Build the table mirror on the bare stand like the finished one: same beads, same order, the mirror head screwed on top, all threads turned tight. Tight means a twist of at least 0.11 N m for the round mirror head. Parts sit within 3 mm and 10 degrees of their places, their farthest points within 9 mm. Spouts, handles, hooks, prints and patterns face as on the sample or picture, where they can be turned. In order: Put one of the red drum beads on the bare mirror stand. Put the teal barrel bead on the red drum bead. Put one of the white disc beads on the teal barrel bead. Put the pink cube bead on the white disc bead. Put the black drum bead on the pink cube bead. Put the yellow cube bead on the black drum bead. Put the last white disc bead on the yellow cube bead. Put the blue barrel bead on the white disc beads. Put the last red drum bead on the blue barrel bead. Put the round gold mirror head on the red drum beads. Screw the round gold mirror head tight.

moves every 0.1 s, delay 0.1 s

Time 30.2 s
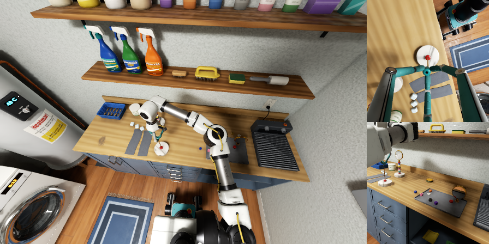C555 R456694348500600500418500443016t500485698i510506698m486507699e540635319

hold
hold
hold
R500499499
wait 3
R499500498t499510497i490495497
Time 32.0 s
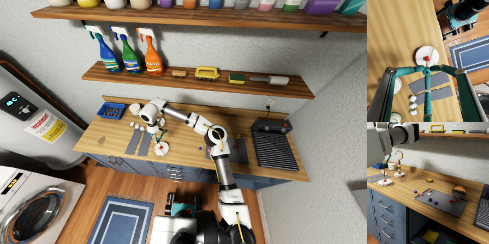C555 R456698347500600500418500443016t500484699i510506699m486507699e541637320

hold
hold
R499509499
R499520499
R499532499
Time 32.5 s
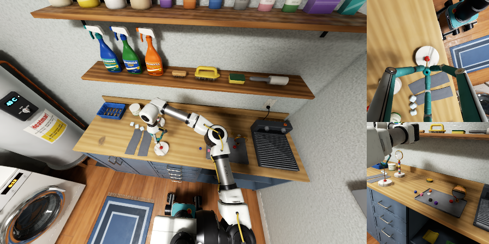C555 R456699347500600500418500443016t500485699i510506698m486508699e541637320

R499538499
R499541498
R499541499
R499538498
R500535499
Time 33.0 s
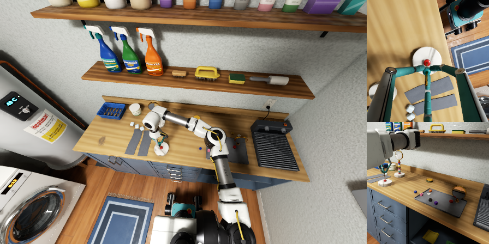C555 R456717347500600500418500443016t500484699i510506698m486508699e542647322

R500529499
R500525499
R499520499
R499517499t499510497i491495497m515489493
hold
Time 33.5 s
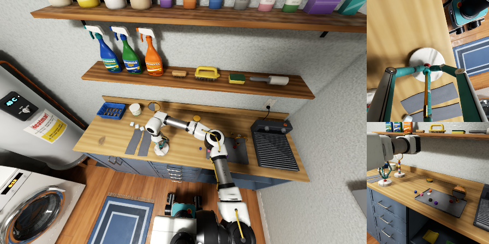C555 R456728347500600500418500443016t500485699i510506698m486508699e542652323

hold
hold
hold
Rt500505498i496498498m508494497
Rt500499500i500500501m501500500
Ri501500500m499500500
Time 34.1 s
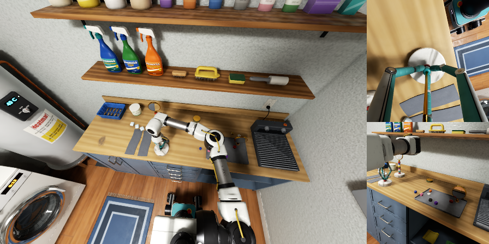C555 R456729347500600500418500443017t500484699i511506699m486508699e542654323

Rt500499500i501501500m499501500
R500500499t500498500i502501500m498501500
Rt500497500i502502500m498501500
Rt500493500i509505500m494503500
R499499499i509505500
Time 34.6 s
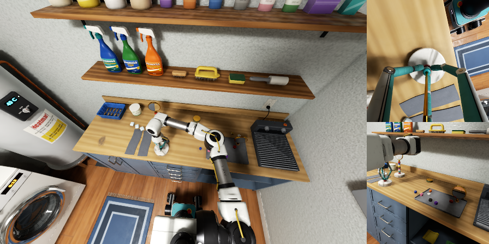C555 R456730347500600500418500443024t500480699i513508699m483510699e542654323

hold
Rt500499500m498501500
R499494499t500500501
R499486499
R499474499
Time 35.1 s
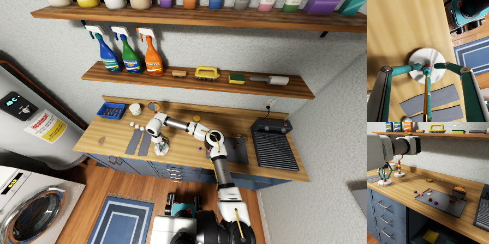C555 R456729347500600500418500443037t500475699i522512699m478512699e542654323

R499460499
R499448499
R499438499
R505441505t500499500
R516455517
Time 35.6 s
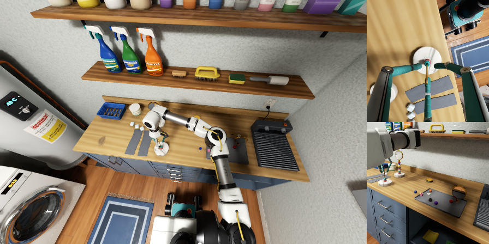C555 R456710347499600500418499443037t500475700i522512699m478513699e542645322

R528479530
R538504539
R545521538
R551528531
R557527522501499499500
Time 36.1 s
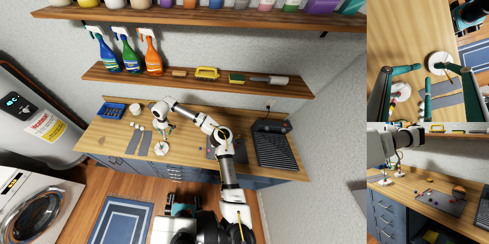C555 R473707362500600499418499443038t500474700i522512699m478513699e553643322

R562525512
R565522505
R567519498500500500500
R567516494
R567514491
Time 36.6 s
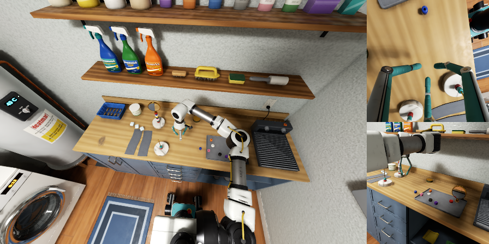C555 R497716365500600500418500442038t500474700i522512699m478513699e572647320

R567513489
R567513488
R567512488
R567512488
R566513489
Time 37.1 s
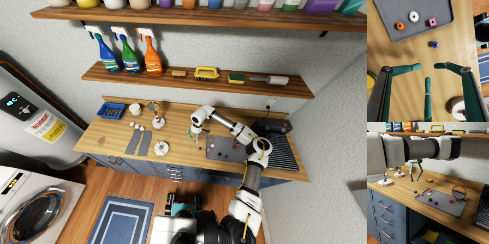C555 R526722361499600500418500442038t500474700i522512699m478513699e597651311

R564513489
R559512490e540507468
R553511490e534505470
R545511492e527504474
R536511493
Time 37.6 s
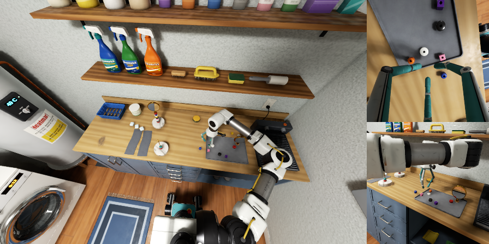C555 R552728358499600500418500442038t500474700i522512699m478513699e616655298

R525510495
R513506497
hold
hold
R499499499
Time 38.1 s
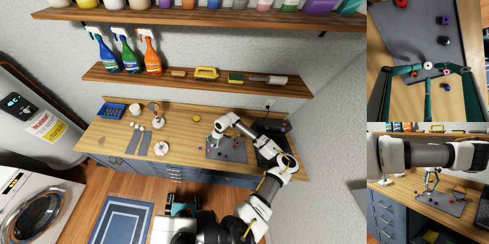C555 R560732357500600500418500442038t500474700i522512699m478513699e622657292

hold
R499501499
R499509499
R500518498
R500522498
R500520499
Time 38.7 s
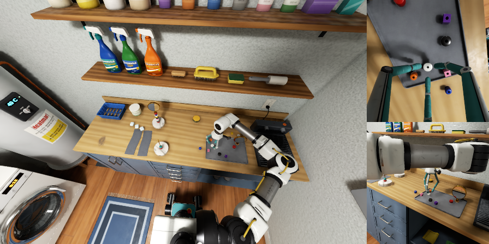C555 R561736357500600500418500442038t500474700i522512699m478513699e622658292

R499513499
hold
hold
R499499499
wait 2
Rt500505500i496498500m504498500
Rm508495500
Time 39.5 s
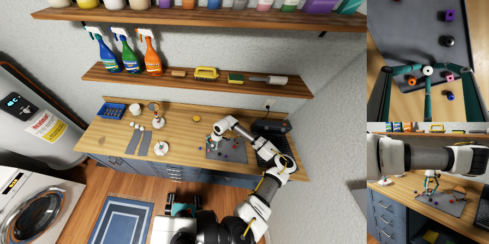C555 R561741357500600500418500442038t500474700i522512699m478512699e622660292

Rt500505500i496498500m504498500
Rt500505500i496498500m504498500
Rt500505500i496498500m502499500
Rt500501500i499500500m501499500
Rt500507497i492495497m509495497
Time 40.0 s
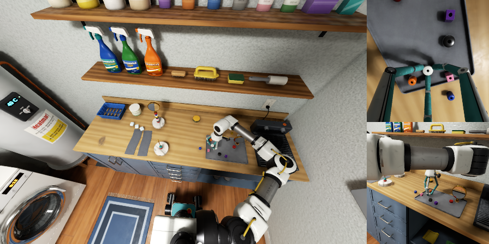C555 R561741357500600500418500442025t500481700i516510700m484509700e622660292

Rt500513495i484490493m517490493
Rt500516494i480488491m520488491
Ri481488492m519488492
R498492499
R495482499
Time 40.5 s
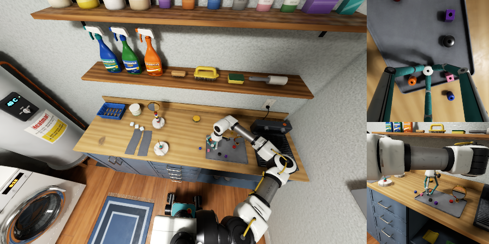C555 R561741357500600500418500442021t500483698i515509698m486509698e622660292

R487469499
R476460498
R464457497
R453459495
R444463495e472483525
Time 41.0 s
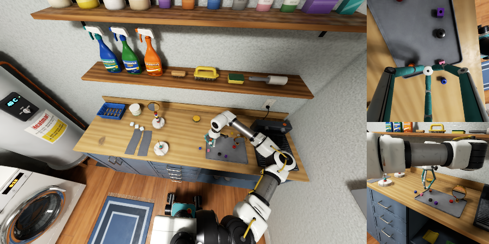C555 R552727356500600500418500442021t500483698i515509698m486509699e619656295

R439468495e467482527
R437471495
R437473495i482488493m518487492
R437473494
R437473494
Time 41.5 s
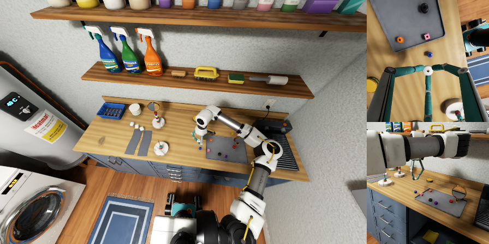C555 R527714354500600500418500442021t500483698i515509698m486509698e604648306

R436473494
R436474495
R436474495
R437474495
R437473494
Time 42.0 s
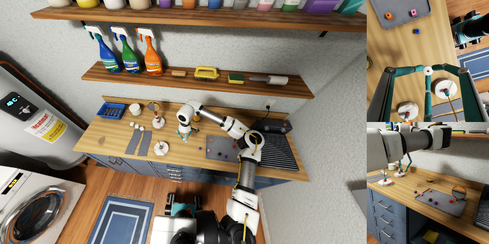C555 R501703352500600500418500442021t500483698i515509698m486509698e584641316

R437473494
R437474494
R437475495
R440479495
R444485495
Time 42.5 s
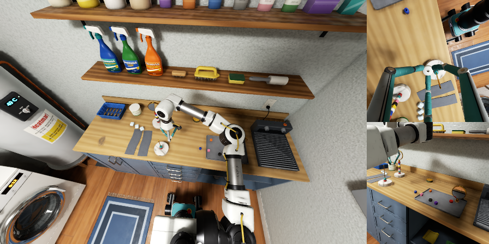C555 R472691349500600500418500442021t500483698i515509698m486509698e554634320

R452494495
R461505496
R472513497m517486493
R484517498
R492514499
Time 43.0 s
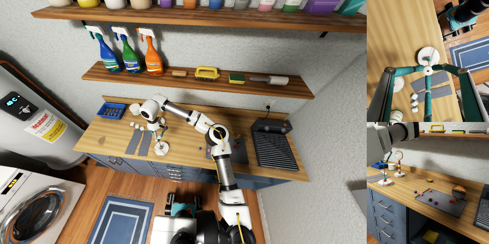C555 R458693348500600500418500442021t500483699i515509698m486508699e541633319

R497508499
hold
Ri483488493m518487492
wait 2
R499500499
R499501498
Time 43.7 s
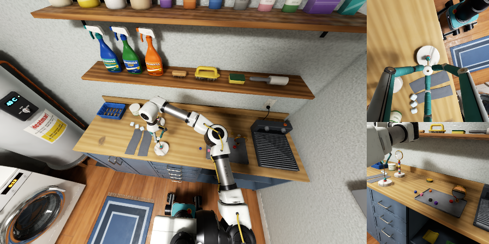C555 R456696348500600500418500442021t500483699i514509698m486508699e540635320

R498503498
R499504498
R499506499
R499506499t500514496i484487493m519487492
R499506499
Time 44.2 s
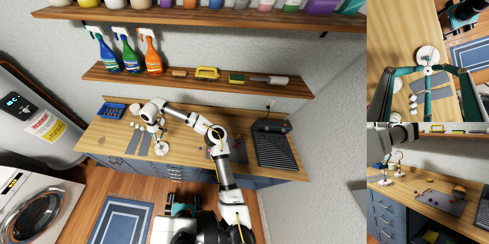C555 R456697348500600500418500442021t500483699i514509698m486508699e540636320

hold
hold
hold
hold
R500510499
R500522499
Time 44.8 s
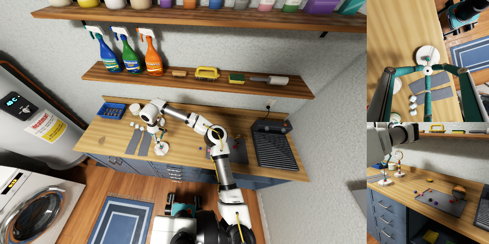C555 R456699348500600500418500442021t500482699i515508698m486508699e541637320

R500534499
R500540499
R500541499
R500539499
R500534499
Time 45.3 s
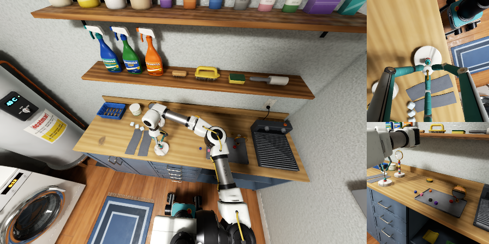C555 R456714348500600500418500442021t500482699i515508698m486508699e542645322

R500529499
R500524499
R500518499
R500511499
R500505499
